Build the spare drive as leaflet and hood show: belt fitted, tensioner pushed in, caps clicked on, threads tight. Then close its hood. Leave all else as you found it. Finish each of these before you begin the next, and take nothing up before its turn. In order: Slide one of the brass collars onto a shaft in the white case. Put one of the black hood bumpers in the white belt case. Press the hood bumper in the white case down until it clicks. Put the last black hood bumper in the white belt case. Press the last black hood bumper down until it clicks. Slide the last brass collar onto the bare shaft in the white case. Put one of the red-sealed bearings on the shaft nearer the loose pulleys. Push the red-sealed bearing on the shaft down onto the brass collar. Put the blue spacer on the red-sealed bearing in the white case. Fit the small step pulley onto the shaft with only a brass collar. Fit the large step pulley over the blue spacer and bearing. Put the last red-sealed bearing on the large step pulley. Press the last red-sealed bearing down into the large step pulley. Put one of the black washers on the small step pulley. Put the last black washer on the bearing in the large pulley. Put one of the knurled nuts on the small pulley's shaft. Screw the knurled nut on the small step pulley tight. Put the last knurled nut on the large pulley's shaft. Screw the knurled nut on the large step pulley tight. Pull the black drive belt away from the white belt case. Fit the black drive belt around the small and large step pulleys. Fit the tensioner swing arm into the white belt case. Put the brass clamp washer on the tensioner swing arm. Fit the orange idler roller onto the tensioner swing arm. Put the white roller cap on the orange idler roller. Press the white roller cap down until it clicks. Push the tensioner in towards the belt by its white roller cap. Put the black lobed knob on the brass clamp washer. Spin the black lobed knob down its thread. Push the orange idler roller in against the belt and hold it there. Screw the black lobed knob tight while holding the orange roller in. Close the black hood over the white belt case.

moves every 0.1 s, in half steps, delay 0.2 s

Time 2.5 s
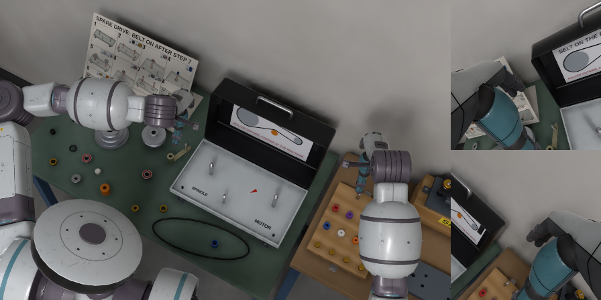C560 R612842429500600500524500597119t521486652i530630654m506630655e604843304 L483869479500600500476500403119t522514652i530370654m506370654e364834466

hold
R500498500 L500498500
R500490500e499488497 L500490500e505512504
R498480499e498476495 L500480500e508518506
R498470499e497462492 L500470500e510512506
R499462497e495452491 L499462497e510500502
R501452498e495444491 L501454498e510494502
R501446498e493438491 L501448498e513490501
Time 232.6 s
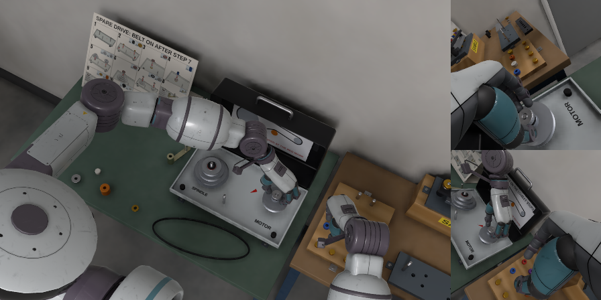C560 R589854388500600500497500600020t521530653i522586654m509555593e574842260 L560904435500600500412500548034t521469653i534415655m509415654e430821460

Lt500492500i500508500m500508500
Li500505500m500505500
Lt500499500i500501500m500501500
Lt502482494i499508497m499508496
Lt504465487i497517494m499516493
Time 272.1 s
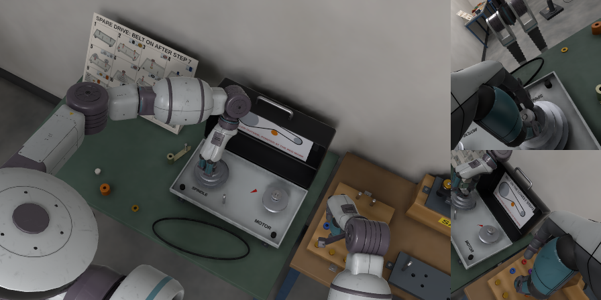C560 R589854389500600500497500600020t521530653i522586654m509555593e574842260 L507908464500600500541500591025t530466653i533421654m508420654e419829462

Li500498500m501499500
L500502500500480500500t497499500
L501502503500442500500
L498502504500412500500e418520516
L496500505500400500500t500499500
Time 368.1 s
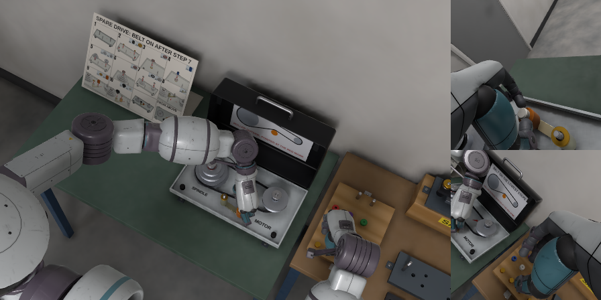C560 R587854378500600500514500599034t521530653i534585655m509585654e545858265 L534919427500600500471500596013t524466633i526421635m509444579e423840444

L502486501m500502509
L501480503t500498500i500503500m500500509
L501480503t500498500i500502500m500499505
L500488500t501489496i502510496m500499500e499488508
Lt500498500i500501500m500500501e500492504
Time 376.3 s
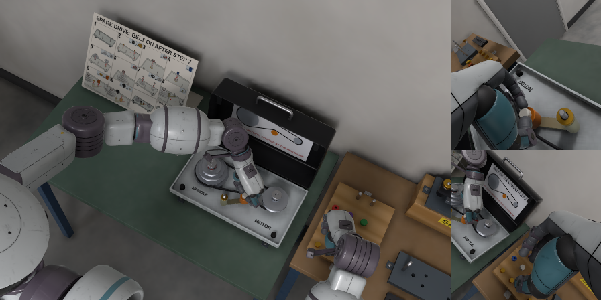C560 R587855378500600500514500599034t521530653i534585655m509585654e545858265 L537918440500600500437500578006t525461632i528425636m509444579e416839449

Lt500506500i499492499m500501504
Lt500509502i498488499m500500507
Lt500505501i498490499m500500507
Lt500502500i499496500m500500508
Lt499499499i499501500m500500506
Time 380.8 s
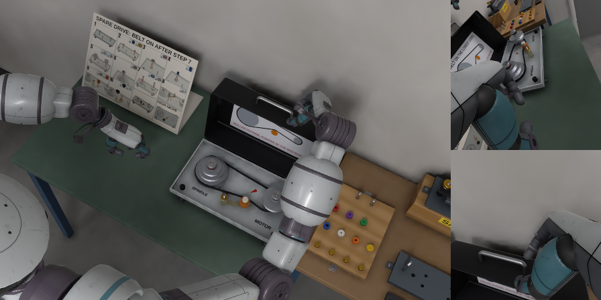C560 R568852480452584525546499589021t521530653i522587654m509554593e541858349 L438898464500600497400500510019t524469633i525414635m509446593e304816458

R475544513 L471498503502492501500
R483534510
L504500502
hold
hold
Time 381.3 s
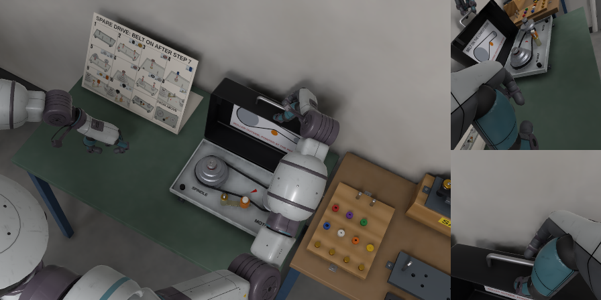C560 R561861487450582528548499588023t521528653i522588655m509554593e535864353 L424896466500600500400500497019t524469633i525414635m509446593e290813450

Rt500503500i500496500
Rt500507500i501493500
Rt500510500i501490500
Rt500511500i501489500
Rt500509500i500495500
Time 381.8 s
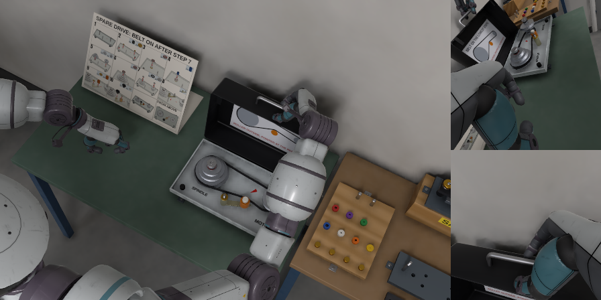C560 R561862488450582528548499588018t521531653i522585655m509554593e535864353 L424897466500600500400500497019t524469633i525414635m509446593e290813450

Rt500502500i501495500
Rt500502500
Rt501503499i501494498m500500499
Rt502515495i503483494m500500497
Rt503525490i505473488m500499496
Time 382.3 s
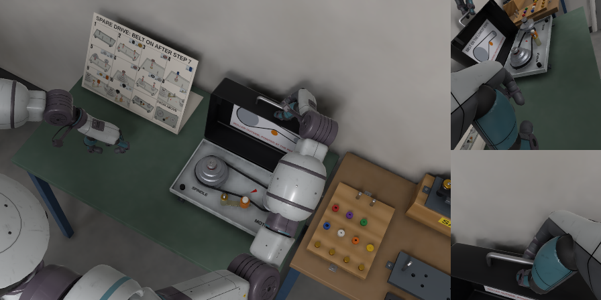C560 R561862488450582528548499588003t521541653i524575655m509554593e535864353 L424897466500600500400500497019t524469633i525414635m509446593e291813450

Rt503527489i505471487m500500496
Rt503527488i504472486m500500496
Rt503528487i503472486m500500496
Rt504526489i504475488m500500496
Rt504522491i504479490m500500496
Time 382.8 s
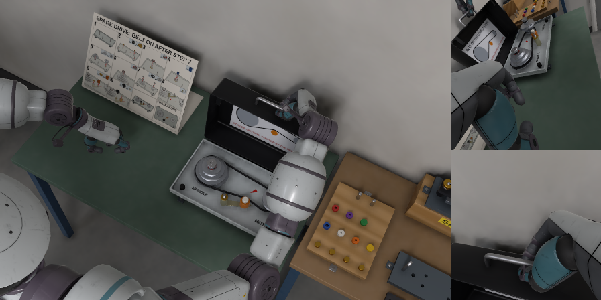C560 R561863488450582528548499588000t522549651i526566652m509554587e535864353 L425897466500600500400500497019t524469633i525414635m509446593e291813450

Rt503517494i503483493m500500496
Rt503512496i502488496m500500496
Rt502507498i501493498m500500497
Rt503504499i501496499m500501497
Rt502502500i500498499 L496502498
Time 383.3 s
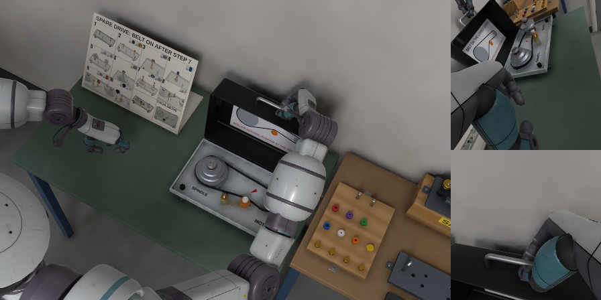C560 R561863488450582528548499588000t521548651i525567653m509554581e535864353 L424896466500600500400500497019t524469633i525414635m509446593e290813450

Rt502500500i500500499m500502499
Rt502499500i500501500m500501501
Rt502498500i500502500m500500503
Rt501501500i500499500m500499504
Rt500505499i501493498m500499502
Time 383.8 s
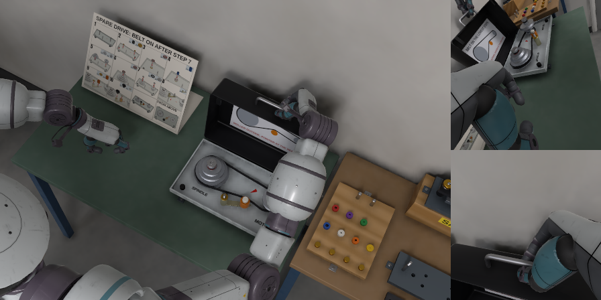C560 R561862488450582528548499588000t522546652i525570654m509556579e535864353 L424897466500600500400500497019t524469633i525414635m509446593e290813450

R497500497t500511497i502486496
R490494483504500500500t500512496i503484495m500500498
R480488464509500495500t500508497i502489496m500501498
R471484440514500493500t500506498i501492497m500501497
R462482426519498491500t500502500i500495499 L499498497
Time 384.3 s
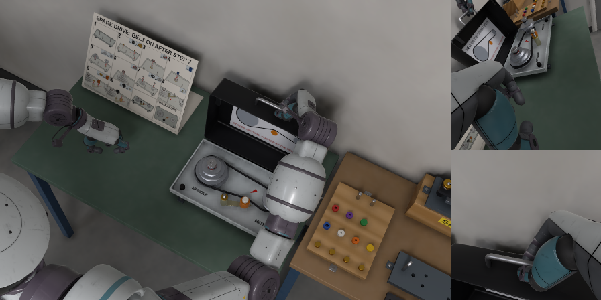C560 R560862486451582530548497588000t522548652i525568654m509555581e535865351 L424897466500600500400500497019t524469633i525414635m509446593e290813450

R454488412522498489500t500501500i500498500
R449496403522498489500t501500500i500499500m500500501e471568388
R447506398524500490500t501499500i500500499m500499503
R448514401524500488500m500499504 L504498502t500502500i500498500
R450524401524498488500i500499500m500499505 L525490517498498499500t500506500i499495500
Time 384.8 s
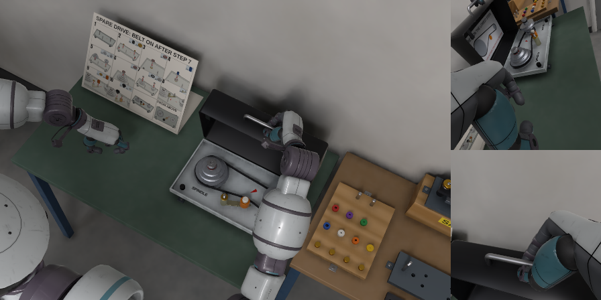C560 R549859467459580544547477585000t522547652i524569655m509556580e531879329 L424897466500600500400500497019t524469633i525414635m509446593e290813450

R449532403524498488500t499499500m500500504 L551486534497496501500t500507500i499494500
R452544407524498490500t499502500i501495499e426548374 L575496548496496500500
R454554412522498489500t499502500i500496499 L587516558496494500500
R456564417522498488500t500501500i500498500 L591528562496494498500e592524545
R457568421524498488500i500501500 L591528562496492498500e593522541
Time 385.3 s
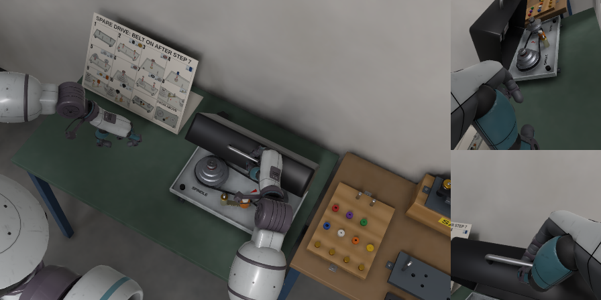C560 R536866443468573560543455578000t522545653i525569654m509555585e516893297 L435896473500600497400500495029t524476633i524408635m509446593e298815455

R461574427524498488500m500499501 L590526561498490499500
R465578433524498490500i500499500m500499502 L590526561498488499500
R472574447521500491500i500499500m500500502 L589524563500488500500
R478564459516500492500m500500502e491472423 L590518565503486499500e594518524
R485550472513500495500t500501500m500500502e500476448 L592516566503484499500e596512520
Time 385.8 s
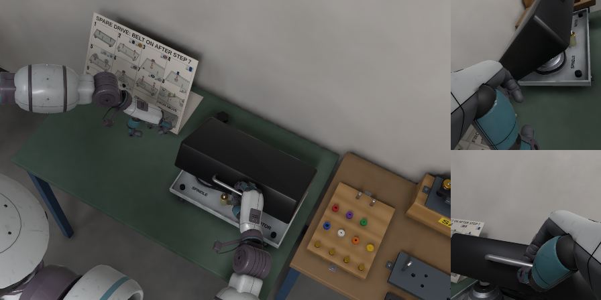C560 R527884425475563574536436567000t521545653i525569655m509554587e498896266 L458903488501600493401500487029t524476633i524408635m509446593e322821464

R491538479509500495500i500501500m500500502 L592512566503482499500e597510516
R496522490505500498500 L592512564504480500500e599512511
Rt500499500i499505501m500500504 L591514562506480500500e601512507
L592516560506478500500e604512504
L594516561506476500500e608510499
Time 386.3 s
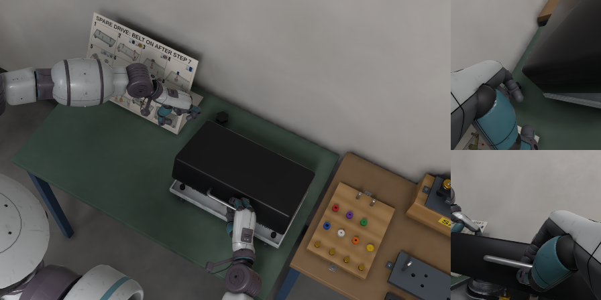C560 R524894419478557579534428561000t521543653i525569654m509554590e495892253 L481906504501600494404500472029t524476633i524408635m509446593e347825469

R500500500t501502500i500501500 L595520559508474501500e615510494
L591522557508474501500e618510486
Rt501504499 L580526548507478503500e607510482
L560528538507482503500e588512480
Rt501505499 L535520521506488500500
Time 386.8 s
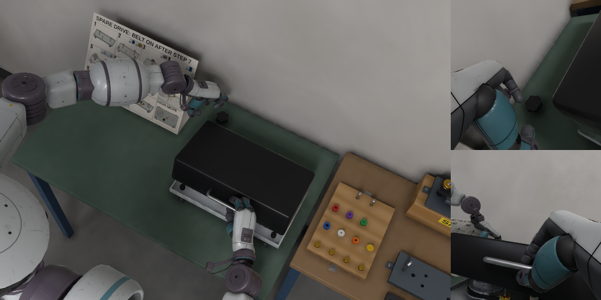C560 R524894419478557579534428561003t521540654i524573655m509554593e495892253 L505911519501600497412499453029t524476633i524408635m509446593e376828468

hold
hold
hold
Rt501504499 L499502502
hold
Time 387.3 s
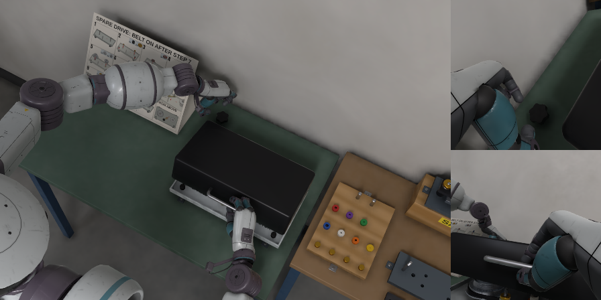C560 R524894419478557579534428561000t521543654i524573655m509554593e495892253 L511914522500600500415500447029t524476633i524408635m509446593e388830465

hold
L501502498500490500500
L503506499500480500500
L504508500500470500500
L506510502500464500500
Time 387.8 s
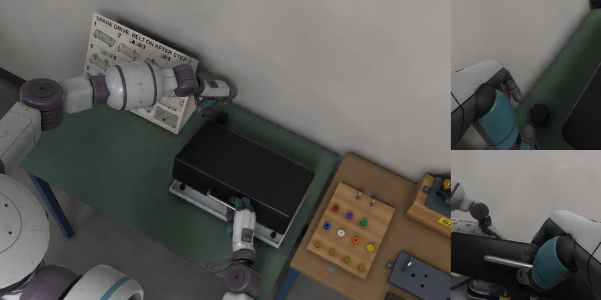C560 R524894419478557579534428561000t521544653i524573655m509554593e495892253 L511914522500600500417500444029t524476633i524408635m509446593e388830465

L506512502502460501500
L504512500502460501500e523504492
Rt501502499 L505512498500460500500e527504492
L507510499500460500500
L504514500501460503500
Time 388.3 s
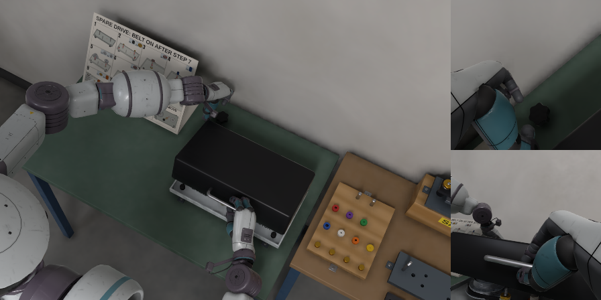C560 R524894419478557579534429561000t521544653i524573655m509554593e495892253 L512917523500600500440500420029t524476633i524408635m509446593e391831463

L506514500501460503500
L506510500502460501500
L507510499500460500500
L504510500501460503500
L506512500501460503500e553502477
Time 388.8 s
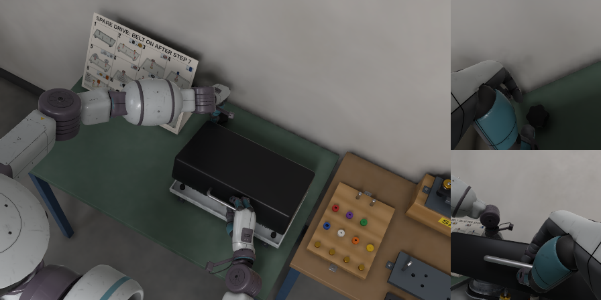C560 R524894420478557579534429561000t521543653i524573655m509554593e495892253 L514920523501600500471500404029t524476633i524408635m509446593e400834459

L504514500501460503500e556502475
L504512500502460501500e558504470
L507510499500462500500e561504462
Rt501503500 L507510499500462500500e570504457
L504516500499462502500e576504452
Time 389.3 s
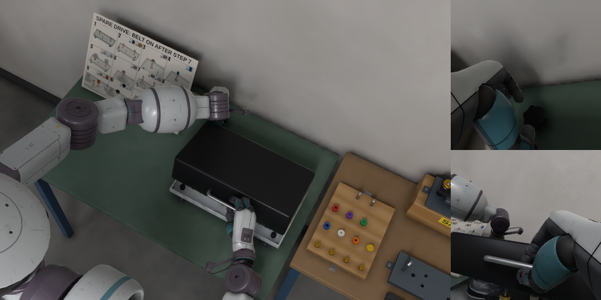C560 R524894419478557579534429561000t521543653i524573655m509554593e495892253 L515923523500600500503500400029t524476633i524408635m509446593e412836453

L504516500501462503500e581502445
L506518500501470503500
L504524500502478501500
L501530498
L498528499502496501500
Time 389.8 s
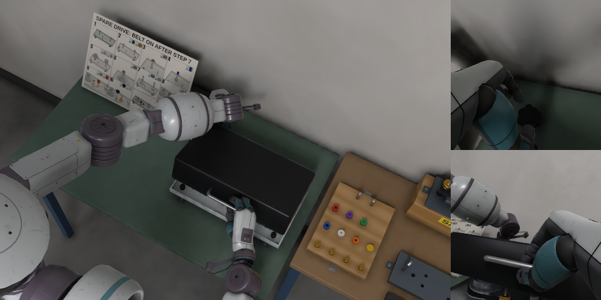C560 R524894419478557579534429561000t521543653i524573655m509554593e495892253 L516926523500600499534499406029t524476633i524408635m509446593e431836441

Rt500502499 L498520499
hold
hold
Lt500499500i500502500
Lt500495500i501505500
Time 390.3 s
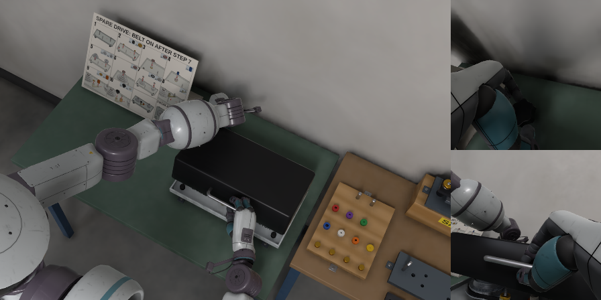C560 R524894419478557579534428561000t521543653i524573655m509554593e495892253 L516932523500600500539500408029t524476633i524408635m509446593e441837430

Lt500496500
Lt500495500i501505500
Lt500499500i500502500
Lt500495499i500505498m500500497
Lt501491498i501509497m500501496
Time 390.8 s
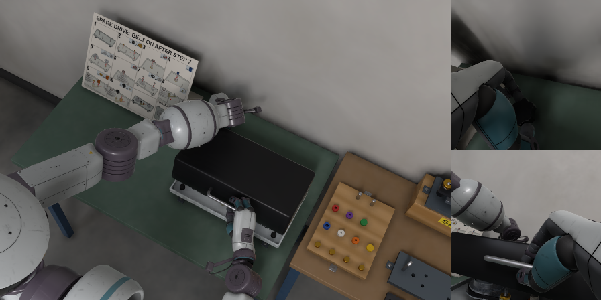C560 R524894419478557579534428561000t521543653i524573655m509554593e495892253 L516932523500600500539500408024t524473633i525411635m509446593e441837430

Rt501503500 Lt501491497i502509496
Lt501489497i502511497m500500496
Lm500500496
Lm500500496
Lm500500496
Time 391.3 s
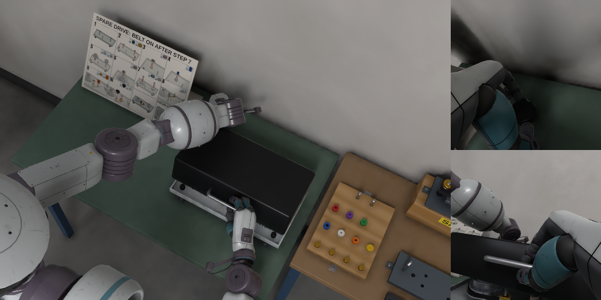C560 R524894419478557579534429561000t521543654i524573655m509554593e495892253 L516932523500600500539500408022t524472633i526413635m509446587e441837430

hold
Rt501503499 Lm500500496
hold
L502498501
L502486501500504500500m500499498
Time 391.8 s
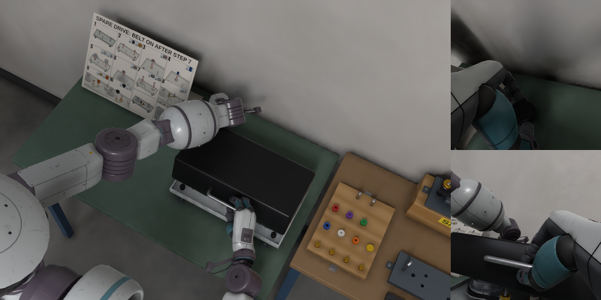C560 R524894419478557579534429561000t521543654i524573655m509554593e495892253 L516932523500600500539500408022t524471633i525412635m509446582e441837430

L502472501500506500500
L492464503499508502500
L496464500498508499500
Rt501502499 L498462499498508499500
L497442497498514499500
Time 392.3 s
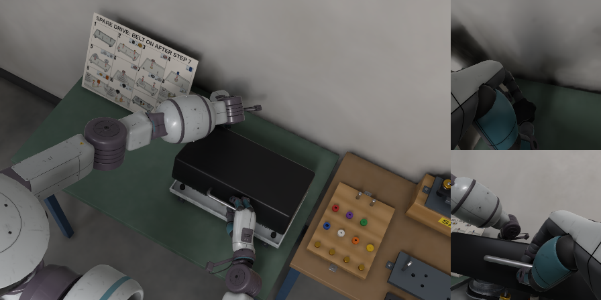C560 R524894419478557579534428561000t521543653i524573655m509554593e495892253 L516927523500600500536500407022t524471633i525412635m509445579e433837438

L492414492497524501500e414464572
L479394489496532500500e396452583
L471388481496536500500e393448575
Rt500503499 L464390472496536500500e393450566
L458394465495536502500e392452557
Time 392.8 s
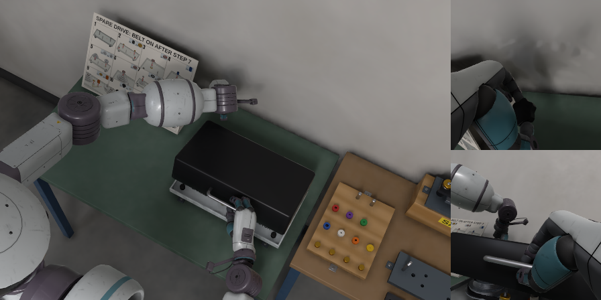C560 R524894420478557579534428561000t522543653i524573655m509554593e495892253 L514907521499600499517500401022t524471633i525412635m509445579e415830454

R503490503497500501500e524490499 L449400461495536502500e391454550
R507474514494500504500e543484507 L440408458495534502500e389456543
R513452527490498504500e537496531 L430414454496534500500e386456535
R519438538484498508500t501503500 L424424449496534500500
R527426550481500509500 L414434445496534500500
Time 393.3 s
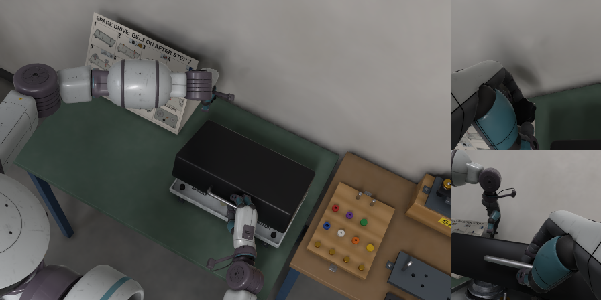C560 R525891421477559577535431563000t521543653i524573655m509554593e499891254 L501882511497600499486498401022t524471633i525412635m509445579e387818468

R533422561478502512500 L408446445497534501500
R540422571476502512500 L401458446497532501500e375474504
R543426579475502513500 L399466445497532501500e373474497
R544436583476500512500 L399470445496532500500e372476490
R546444586476500512500 L396476444496532500500e371482481
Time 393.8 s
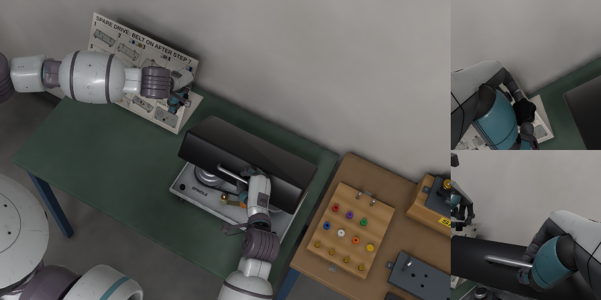C560 R532873435470569566540447574000t522544653i524573655m509554593e507895276 L479868498497600500458498409022t524471633i525412635m509445579e356811473

R548452589476500512500 L396474444498532499500e372482475
R550460594476502512500t500501500 L396472444498532499500e373480467
R551472597476502512500 L398472443498530499500e376478459
R553478598476502512500 L400464443497530497500e377474453
R551490597476500512500 L403462442497530497500e380472446
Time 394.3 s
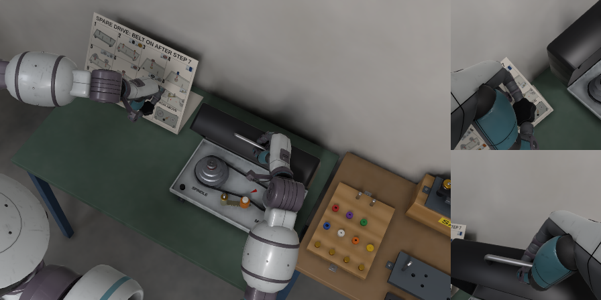C560 R544861457461578550545469584000t522544653i524573655m509554593e526887308 L453862483497600500435498424022t524471633i525412635m509445579e324806468

R550502594476500510500t500499500 L401464442496530498500
R546504588481500509500 L409470447499528497500
R538512576484502508500 L422492453496524498500
R529514560486502507500t500499500 L447504467496518498500
R523512544490502504500i500498499 L476502486
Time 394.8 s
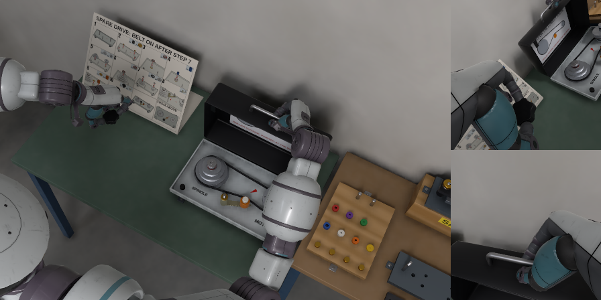C560 R556860479452581534547491588000t522544653i524574655m509554593e536871339 L429854469500600501418500443022t524471633i525412635m509445579e294800454

R516510528493502501500t500496500i500501499 L494500498
R507508514t500493500i500505499
Rt500490500i499509499
Rt500489500i499512499
Ri499508500
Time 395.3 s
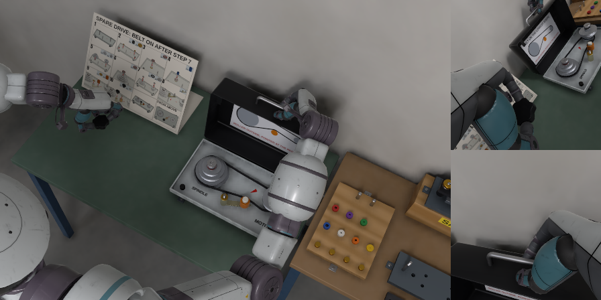C560 R561862488450582528548499588007t522539653i524578655m509554593e537863351 L424854466500600500415500447022t524471633i525412635m509445579e286799449

Ri499503501
hold
hold
hold
hold
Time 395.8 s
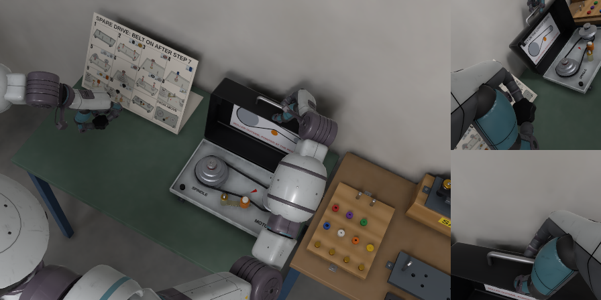C560 R561862487450582528548499588020t521530653i522587655m509554593e537863351 L424854466500600500415500447022t524471633i525412635m509445579e286799449

hold
hold
hold
L501498503
hold
hold
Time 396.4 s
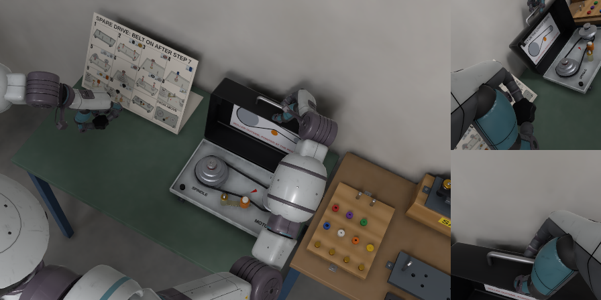C560 R561862487450582528548499588020t521530653i522587655m509554593e537863351 L424854466500600500415500447022t524471633i525412635m509445579e286799449

hold
R517470490500498500500 L532496485500488504500
R536444476498496499500 L565494468499474508500e591504563
R552434448497492497500 L597504454497466512500e636510584
R551458424494488493500 L609522450497462512500e659518586
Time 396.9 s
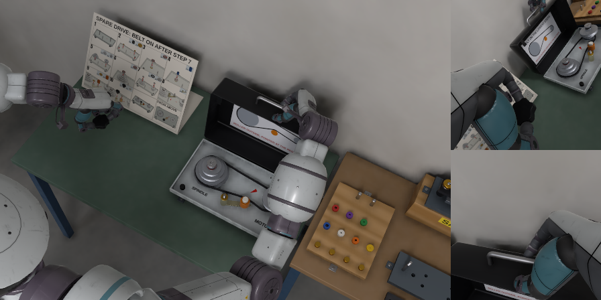C560 R561861487450582528547499588020t521530653i522587655m509554593e537863351 L425854466499600500416499445022t524471633i525412635m509445579e289799450

R548470405495484491500 L612536449497462512500e676528577
R538478397494482489500 L609540450498460510500e680530562
R531482394494482489500 L605542455499460508500e678532546
R527488392494484489500 L606544457498460506500e674536529
R526498390494484489500 L605552461498462506500e667542515
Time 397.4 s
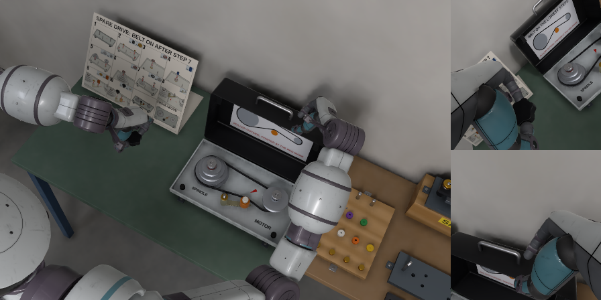C560 R573850467453586520538499592020t521530653i522587655m509554593e547856341 L451859454491599495438490422022t524471633i525412635m509445579e327804469

R524496389494482489500 L609550467499462502500e659544503
R520496389495482487500 L608554475502462501500e649544490
R516500388494484484500 L605560481503460499500e640548480
R514498389494484482500 L602562490505460498500t502490497i501511496m500499499e629548471
R510500387494484482500 L598566493506462496500e620550465
